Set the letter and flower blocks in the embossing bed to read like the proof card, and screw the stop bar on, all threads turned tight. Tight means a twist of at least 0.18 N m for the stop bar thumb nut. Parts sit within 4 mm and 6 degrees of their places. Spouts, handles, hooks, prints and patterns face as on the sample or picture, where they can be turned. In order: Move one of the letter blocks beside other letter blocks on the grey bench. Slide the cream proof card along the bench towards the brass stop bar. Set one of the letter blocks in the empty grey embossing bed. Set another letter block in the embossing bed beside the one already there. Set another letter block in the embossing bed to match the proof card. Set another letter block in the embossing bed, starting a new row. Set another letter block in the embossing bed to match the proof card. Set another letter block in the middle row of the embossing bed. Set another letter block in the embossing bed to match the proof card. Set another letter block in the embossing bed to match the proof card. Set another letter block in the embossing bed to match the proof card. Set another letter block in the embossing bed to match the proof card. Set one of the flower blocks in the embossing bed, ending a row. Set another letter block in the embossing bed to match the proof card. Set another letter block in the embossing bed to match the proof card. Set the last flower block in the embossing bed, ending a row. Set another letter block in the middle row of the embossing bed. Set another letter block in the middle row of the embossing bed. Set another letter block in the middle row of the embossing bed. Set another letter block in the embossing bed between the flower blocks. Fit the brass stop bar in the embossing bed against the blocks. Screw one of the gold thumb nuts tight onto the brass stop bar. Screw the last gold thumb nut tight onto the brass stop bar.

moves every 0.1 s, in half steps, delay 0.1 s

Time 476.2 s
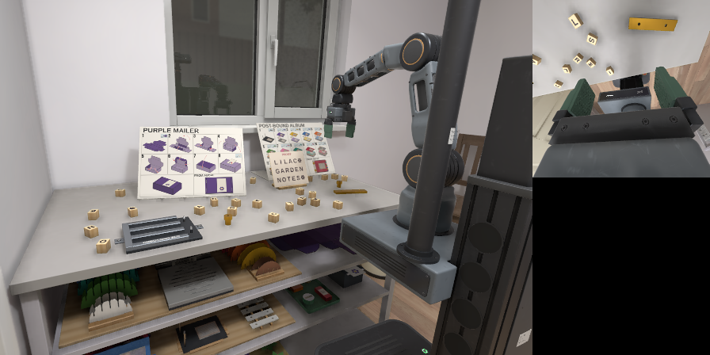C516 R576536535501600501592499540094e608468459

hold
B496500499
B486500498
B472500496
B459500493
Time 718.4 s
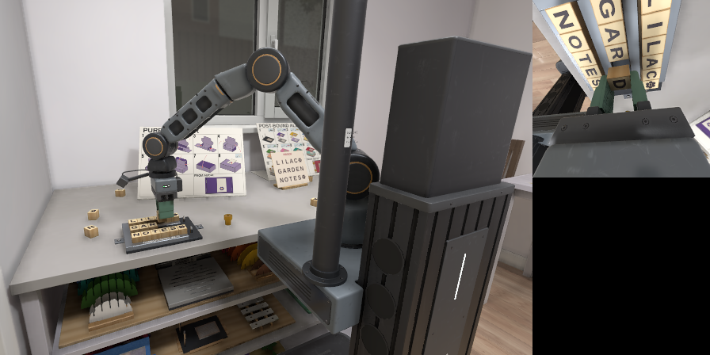C516 R432583439501600500453500588028e502486428

hold
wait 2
R502506501
R504516502500498500500
R503524504501498498500
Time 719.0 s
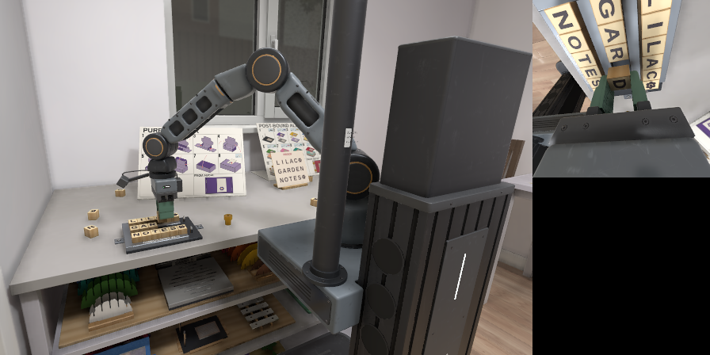C516 R432584439500600500453500588028e502486428

R503526504
R502524501
R502520501
R500516500
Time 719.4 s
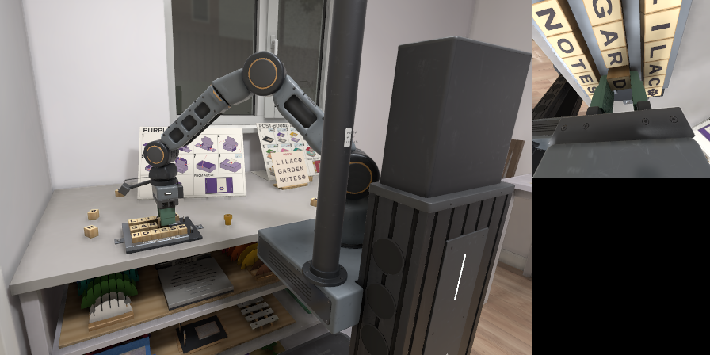C516 R433588439501600501452500588028e500488429

R498512499
R495506497
R493502497
R494500495
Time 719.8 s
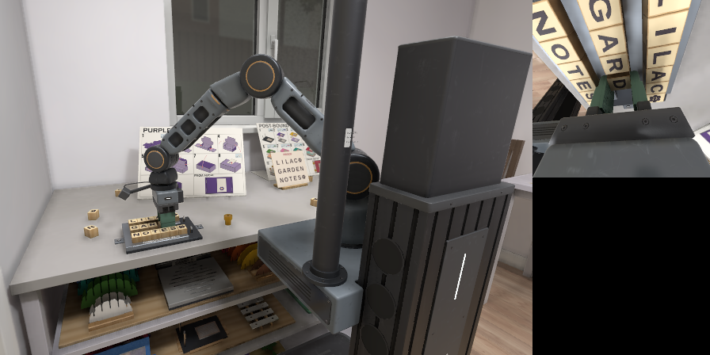C516 R433592439501600501452500588028e498490429

R495500496
hold
R498500499
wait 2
R498500499500500500510
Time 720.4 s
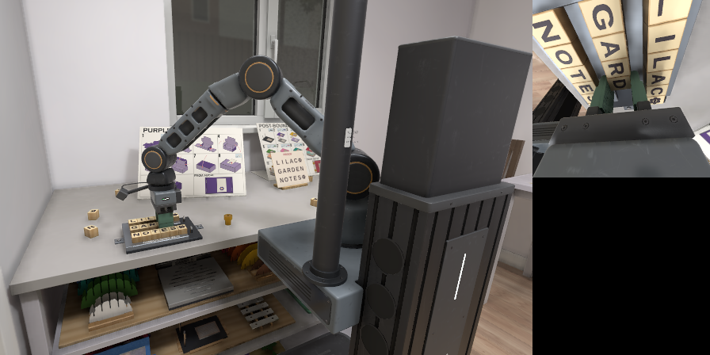C516 R432592439501600501453500588028e498490428

R498500499500500500507
hold
hold
hold
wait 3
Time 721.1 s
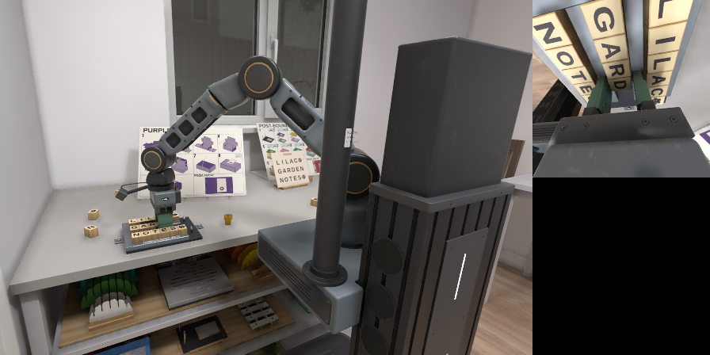C516 R431592438501600501452500588035e497491428

R502482501
R500462500
R499444502499502502500
R495436502499506502500
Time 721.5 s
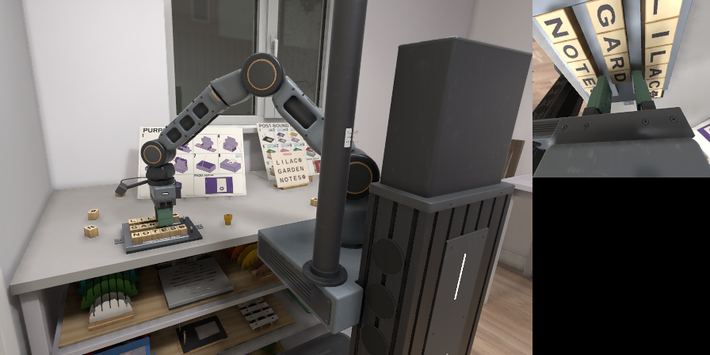C516 R432588438501600501453500588035e499489428

R491452505498516504500
R484478506499528506500
R472498511497542510500
R463506513496556513500
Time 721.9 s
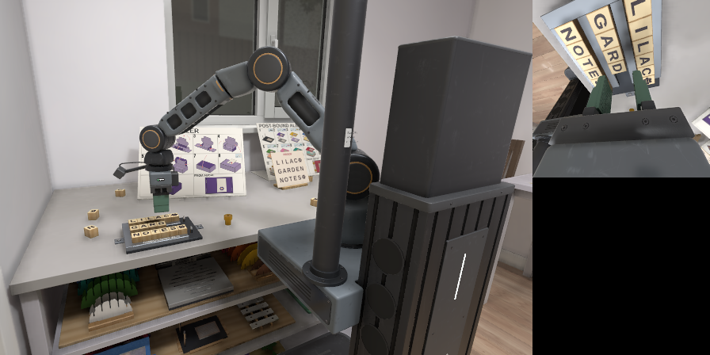C516 R429579440497600500467499594035e502486428

R459510516493566514500
R454510518490574517500
R453510519488574516500
R453508519485574517500
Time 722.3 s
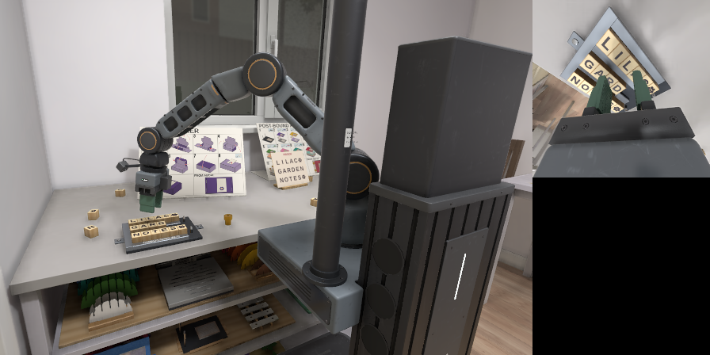C516 R420580443486599498515504599035e500489430

R454508518481574515500
R454506518479574516500
R454504518477574516500
R456504519475572515500
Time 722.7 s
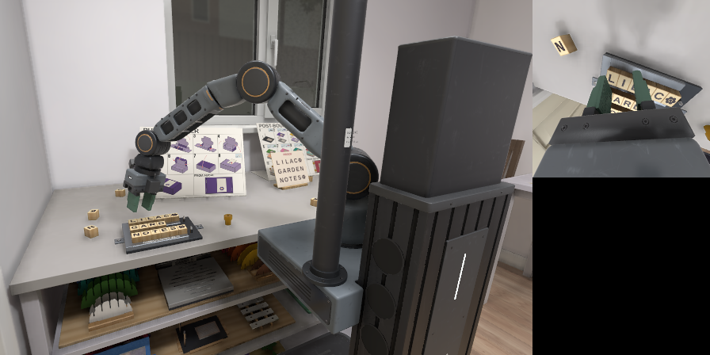C516 R410582447473596496562521576035e496493433

R456502519473570514500
R456502519471570515500
R456500517469570514500
R456500519466568515500
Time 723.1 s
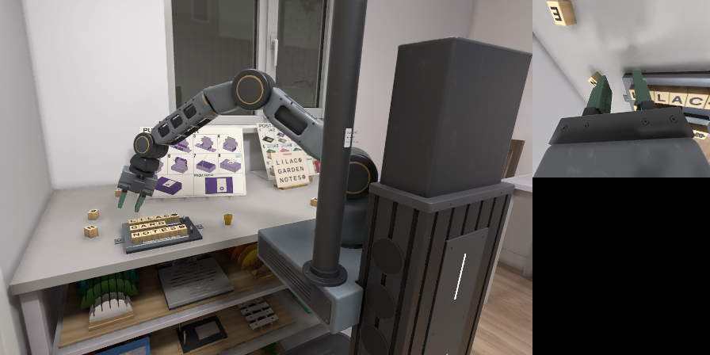C516 R400583451460592494587540529035e493497435

R456498519464566514500
R457498519461566512500
R458496518459566511500
R457496519456564512500
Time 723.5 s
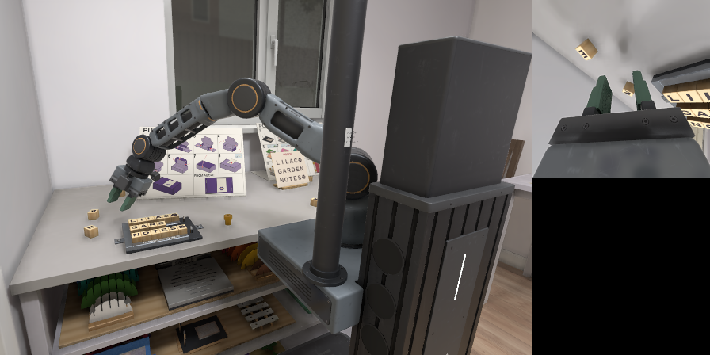C516 R392582454450586493586548482035e491502437

R458494518454562513500
R460496518452560512500
R460492518450560511500
R462494519451556510512
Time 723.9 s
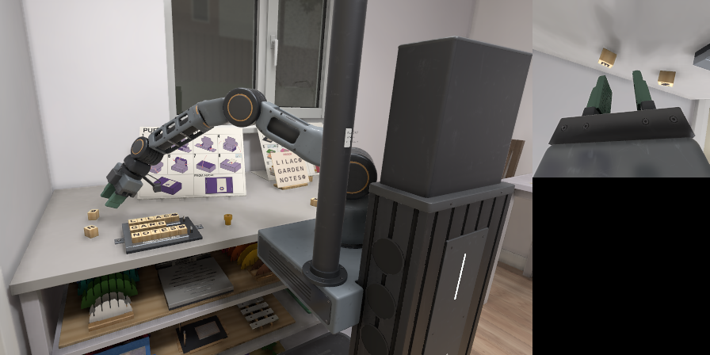C516 R382581458438578491557537427035e488508440

R463494518453552510500
R464496516455546510500
R468502511463536507500
R471510508473524505500
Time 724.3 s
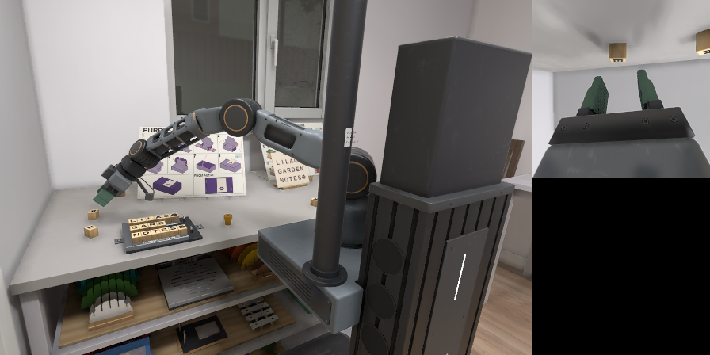C516 R375580462429570490524510403047e485514442

R479514503483514503500
R484516501492506503500
R489512499497502501500
R492508498
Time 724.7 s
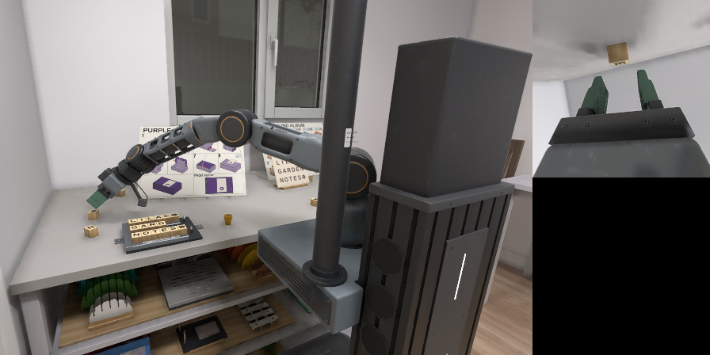C516 R370584463427567489515500401047e483521443

R496504498
hold
R500500500
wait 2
R494506499502498501500
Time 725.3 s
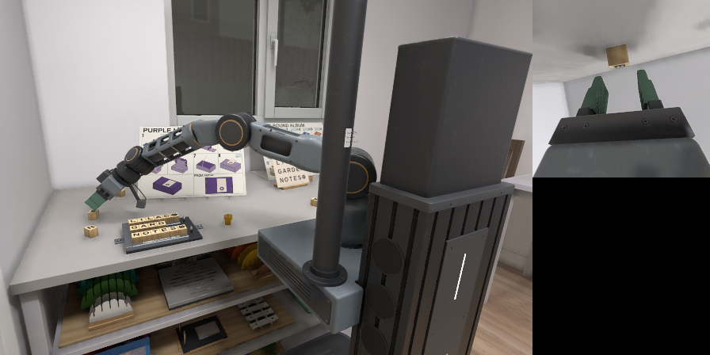C516 R370584462427567489515500401047e482523443

R487512498501496503500
R484518497
R484520497500498500500
R486518498
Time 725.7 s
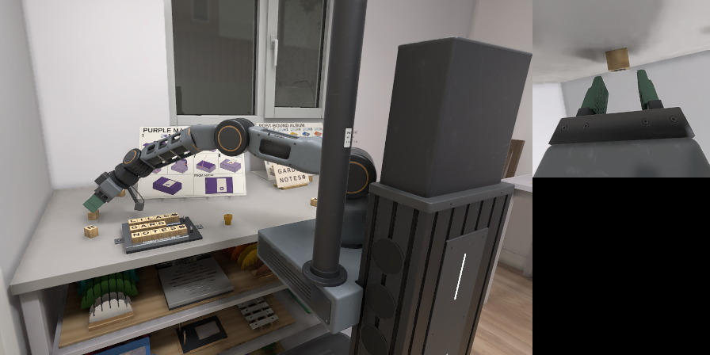C516 R368587462426567488516501401047e481528443

R487516498500500500476
R492510498
R495506497
R497502501
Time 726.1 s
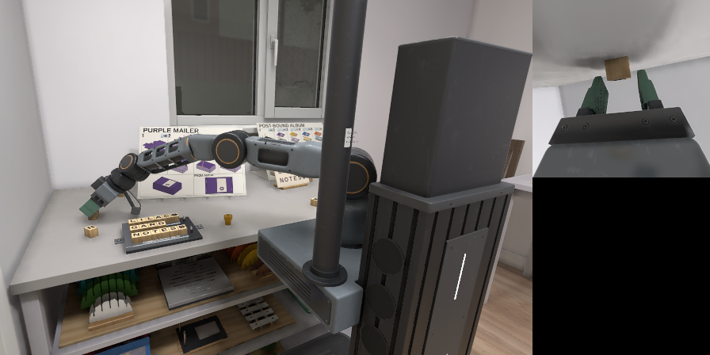C516 R365590462427567488517501401047e480536443

hold
hold
hold
hold
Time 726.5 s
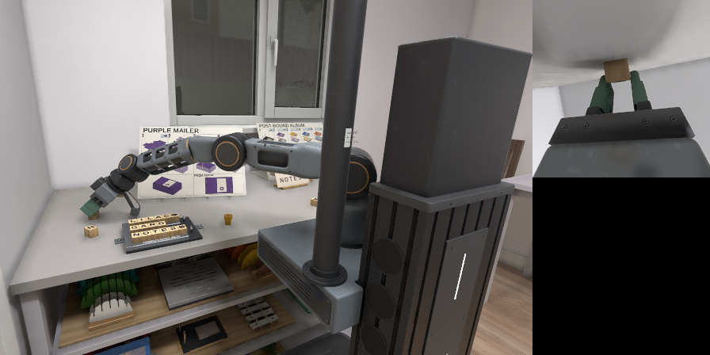C516 R365590462427567488517501401028e480537443

hold
R511484501
R525466503
R540442508
R551430509
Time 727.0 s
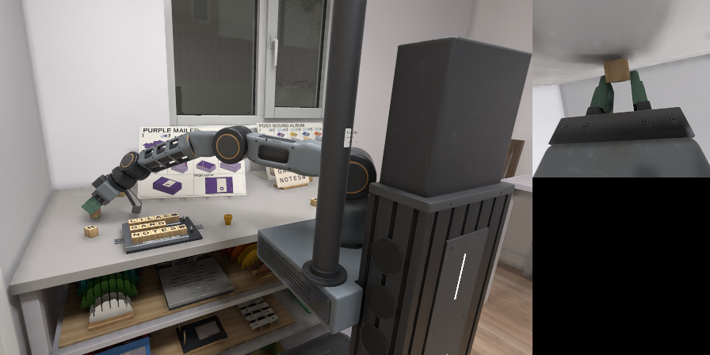C516 R366588462426567488517501401028e481530443

R556424509
R557424510
R554434508503496499500
R547444505506494496500
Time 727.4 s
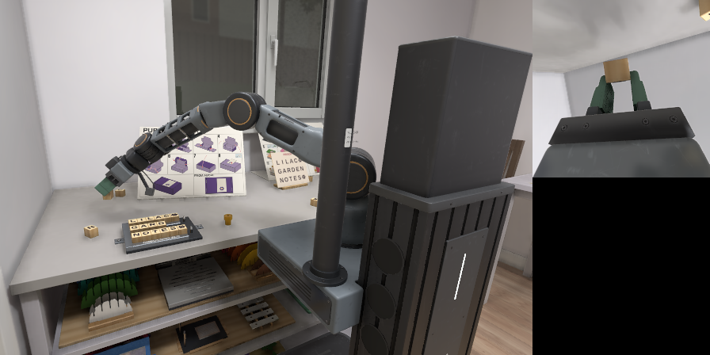C516 R378572464426567488517501401028e489508443

R536474500517486493500
R525504494528478487500
R523528489540466482500
R527534486546456478500
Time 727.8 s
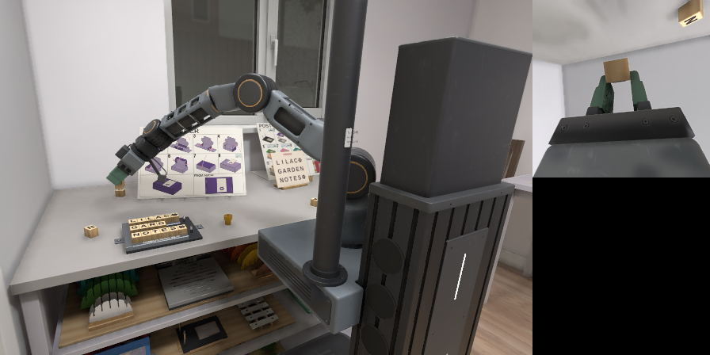C516 R386566464431571489526511404028e494499442

R532538484551448473500
R535536483551444472500
R539534483548440470500
R541530484544438468500
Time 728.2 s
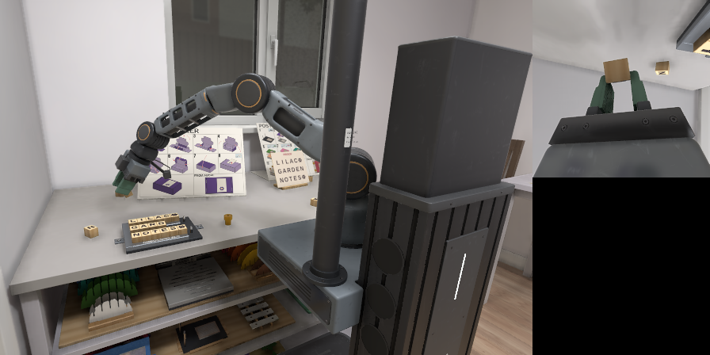C516 R392573461448585496562534429028e493499439

R543526485541434466500
R543524485536432466500
R545520486531432464500
R546516487527432462500
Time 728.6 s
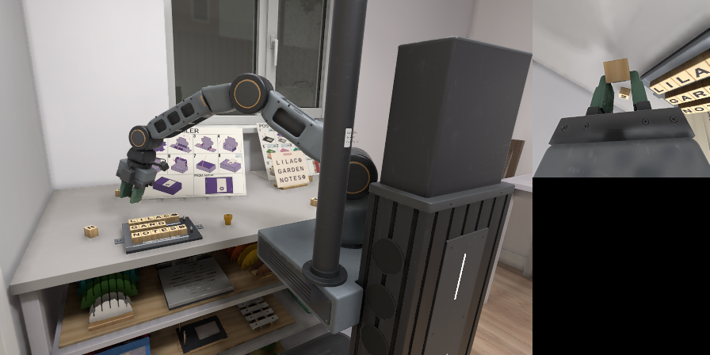C516 R401579457470595503592530477028e492499436

R545512484524432460500
R547510485519430460500
R547504485514430458500
R547500485510430456500
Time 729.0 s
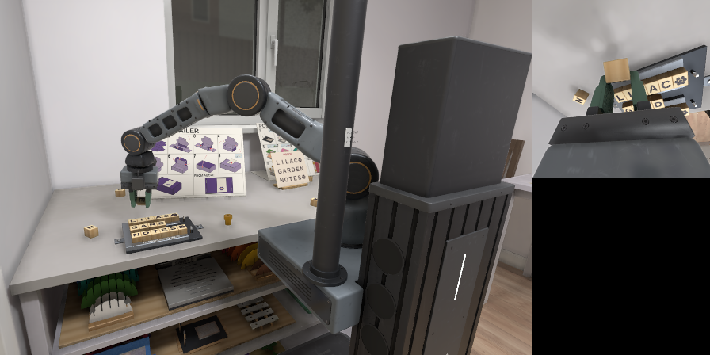C516 R411582454494599512596503529028e490500433

R545496486506430456500
R545492484502430454500
R545488484497432452500
R544486483493434450500
